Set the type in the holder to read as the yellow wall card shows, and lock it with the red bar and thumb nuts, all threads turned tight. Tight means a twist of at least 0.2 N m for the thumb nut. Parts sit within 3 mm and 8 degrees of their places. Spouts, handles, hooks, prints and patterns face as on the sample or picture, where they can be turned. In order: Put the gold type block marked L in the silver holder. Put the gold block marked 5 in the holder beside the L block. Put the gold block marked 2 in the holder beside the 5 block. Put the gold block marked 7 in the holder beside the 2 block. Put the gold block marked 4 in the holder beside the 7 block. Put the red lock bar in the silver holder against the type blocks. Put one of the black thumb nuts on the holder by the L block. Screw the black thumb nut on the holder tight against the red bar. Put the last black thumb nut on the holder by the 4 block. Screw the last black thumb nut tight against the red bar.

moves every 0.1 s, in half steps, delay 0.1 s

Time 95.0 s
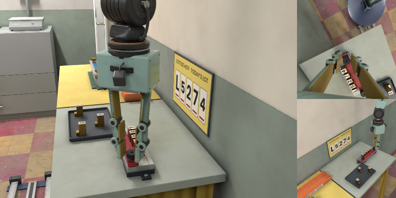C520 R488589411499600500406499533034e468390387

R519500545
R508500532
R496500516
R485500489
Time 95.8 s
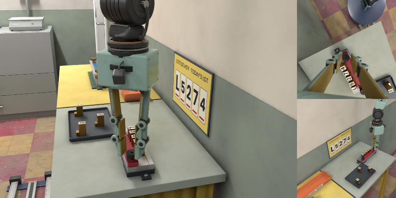C520 R487589411500600501406500534034e467390388

R511500488
R518500513
R517500535
R522502547
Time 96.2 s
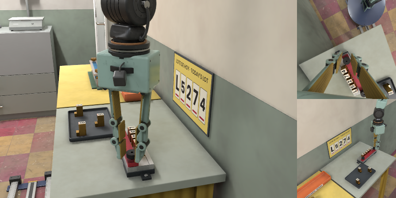C520 R488589411499600500406499533034e468390387

R519500545
R508500532
R496500516
R485500489
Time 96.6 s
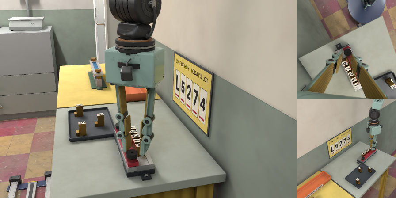C520 R490589418499600500406499534033e467392391

R483500468
R484500455
R486500457
R497500470
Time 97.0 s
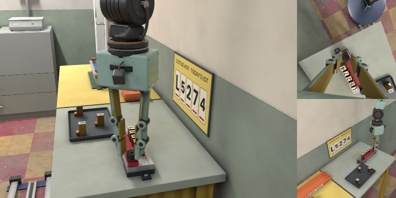C520 R487589412500600501406500534034e467391389

R511500488
R518502513
R517502535
R522502547
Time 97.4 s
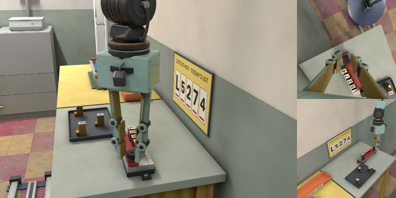C520 R489589412499600500406499533033e468391388

R519502545
R508500532
R496500516
R487500488
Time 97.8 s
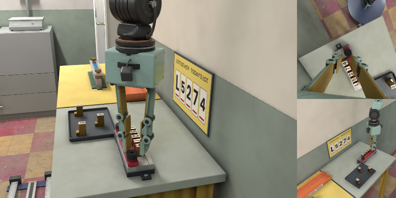C520 R490589418499600500406499534034e467392391

R483502468
R483500457
R484500458
R497500470
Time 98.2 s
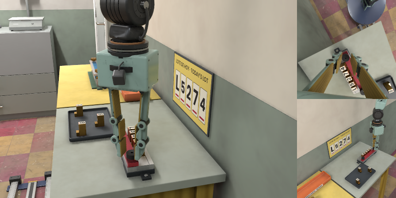C520 R487589412500600501406500534034e467391389

R509500487
R518500513
R518500533
R522500547
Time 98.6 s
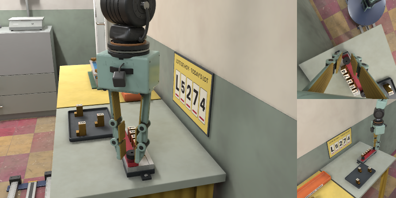C520 R489589412499600500406499533034e468391388

R520500546
R508500532
R495500514
R484500488
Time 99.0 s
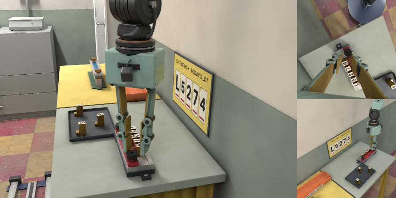C520 R490589418499600500406499534034e467392391

R483500468
R484500455
R486500457
R497500470
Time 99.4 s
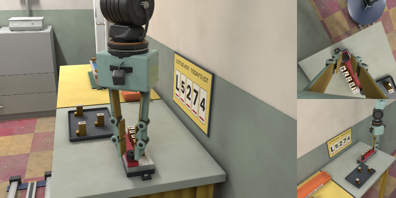C520 R487589411500600501406500534034e467390388

R509500487
R518500513
R517500535
R520500549
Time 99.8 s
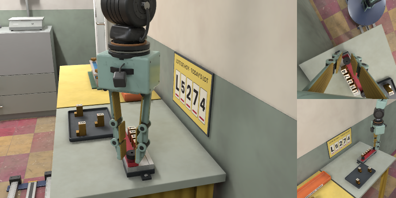C520 R489589412499600500406499533034e468391388

R522500547
R510500534
R495500514
R487500488
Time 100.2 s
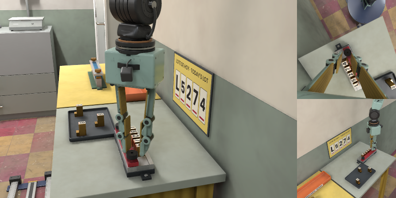C520 R490589418499600499406499534034e467392391

R483500468
R483500457
R484500458
R496500469
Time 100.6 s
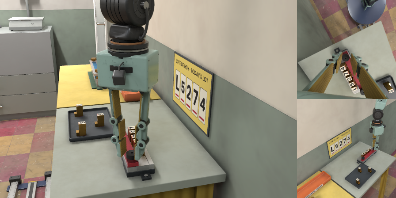C520 R487589411500600501406500534034e467391388

R509500484
R518500513
R518502536
R520502549
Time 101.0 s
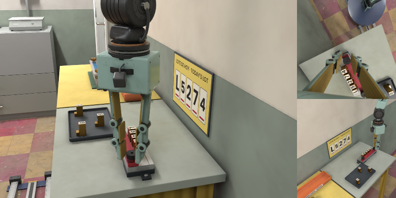C520 R489589412499600500406499533034e468391388

R520500546
R508500532
R495500514
R488500489
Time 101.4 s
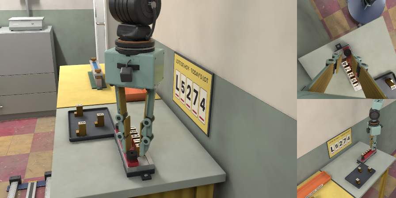C520 R491590418499600500406499534033e468393391

R483500468
R484500461
R487500467
R494500480
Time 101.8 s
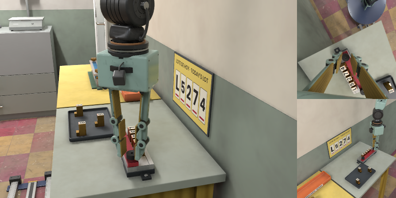C520 R487590412500600501406500534033e467391389

hold
hold
hold
R505500491
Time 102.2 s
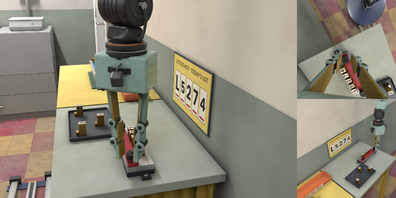C520 R487590411500600500406500534034e467391388

R511500488
R514500505
R515500531
R522500547
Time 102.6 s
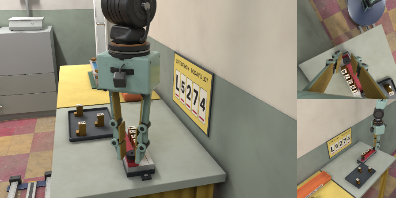C520 R489590412499600500406499533034e468391388

R520500546
R510500534
R496500516
R485500489
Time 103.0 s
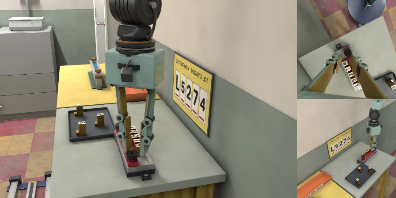C520 R490590418499600499406499534034e467393391

R483500471
R493500472
R502500486
R506500497
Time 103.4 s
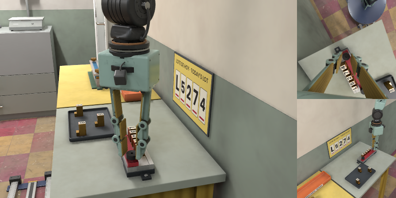C520 R489590414500600501406500534034e467391390

hold
hold
hold
hold
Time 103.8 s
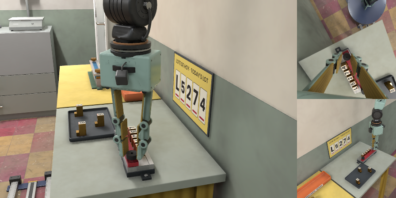C520 R489590414500600500406500534033e468391389

R500500500500500500491
hold
hold
hold
hold
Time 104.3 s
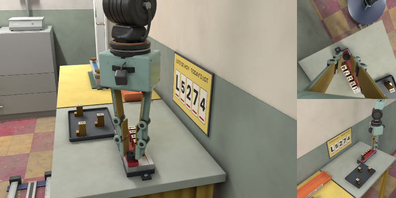C520 R489590414500600500406500533027e468391389

R503500500500500500496
hold
hold
R501500499500520500500
R501500499500540500500
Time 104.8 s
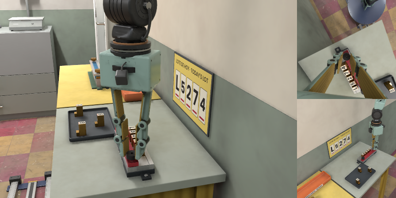C520 R489590414500600500406500534027e468392389

R501500499500552500500
R503500500500554500500
R503500500500548500500
R503500500500538500500
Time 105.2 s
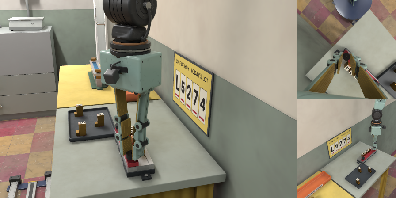C520 R489590414500600500427500568027e468392390

R501500499500522500500
hold
hold
R501500499500514500500
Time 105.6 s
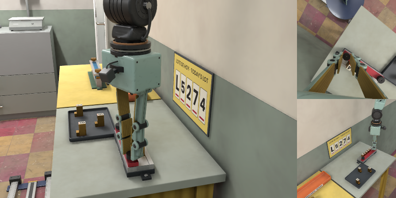C520 R489590414500600500433500574027e468392389

R501500499500526500500
R501500499500530500500
R501500499500524500500
R501500499500514500500
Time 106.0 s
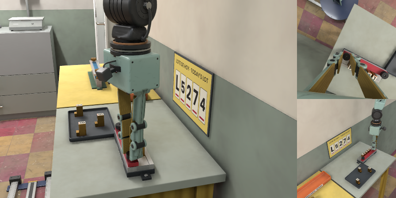C520 R489590414500600500448500585027e468392390

hold
hold
R503500497500514500500
R501500499500526500500
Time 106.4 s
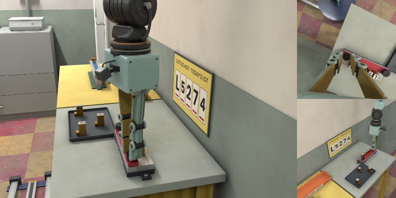C520 R489590414500600500452500588027e468392390

R501500499500530500500
R501500499501524499500
R503500497500514500500
hold
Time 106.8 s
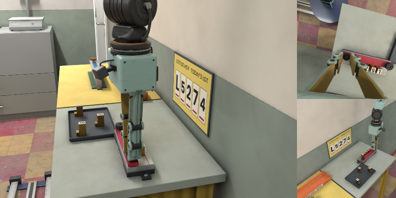C520 R489590414500600500467500594027e468392389

R501500499500502500500
hold
hold
R501500499500500500510
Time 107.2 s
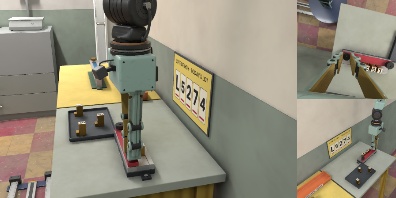C520 R489590414500600500468500595027e468392389

R501500499500500500506
hold
hold
hold
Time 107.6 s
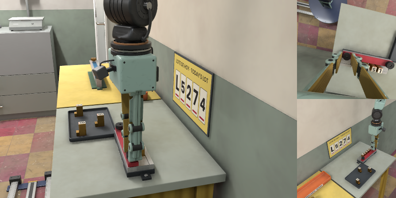C520 R489590414500600500468500595033e468392389

hold
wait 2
R500500500500484500500
R500500500500464500500
R500500500500442500500
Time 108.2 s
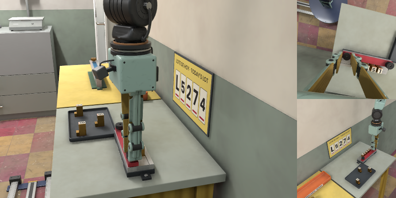C520 R489590414500600500461500592033e468392389

R500500500500426500500
R500500500500418500500
R500500500500418500500
R500500500500432500500
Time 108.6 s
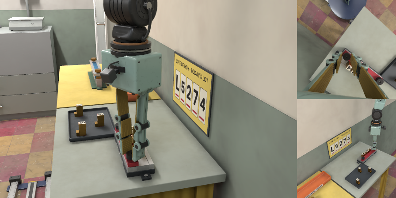C520 R489590414500600500420500560033e468392389

R500500500500452500500
R500500500500476500500
hold
hold
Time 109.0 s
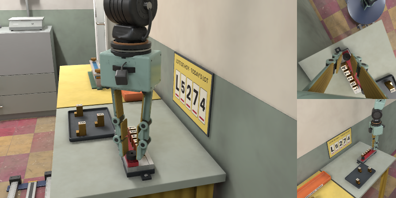C520 R489590414500600500406500533033e468392389

R512500517
R520500529
R510500528500500500500
R495500514
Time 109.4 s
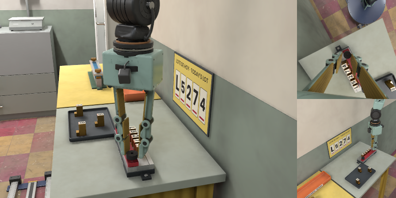C520 R491590417499600500406499534033e468393391

R483500489
R482500470
R483500454
R483500454
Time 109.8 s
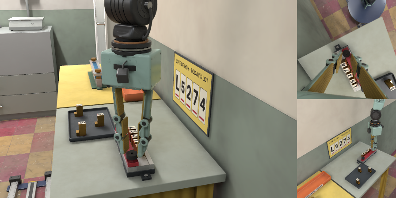C520 R488590414500600500406500533033e467391389

R497500468
R511500485
R520500513
R518500533
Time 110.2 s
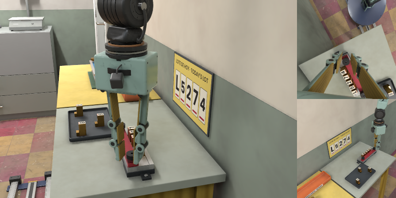C520 R488590409500600501406499533034e469391387

R520500543
R520500537
R515500522
hold
